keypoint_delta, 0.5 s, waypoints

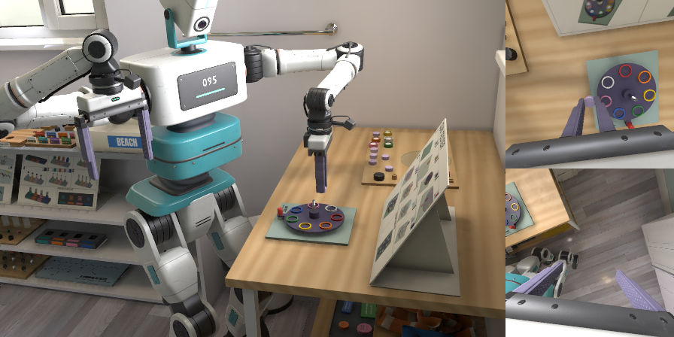R -323 444 1108, 0 100 0, -72 0 -69, 128. L 151 676 1413, 0 100 1, -28 1 -96, 24. Base. Camera 748, -3 40 92, 100 7 0

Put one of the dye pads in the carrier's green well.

R500500500500499500500500500 L426504415498499506500500488 B500500500
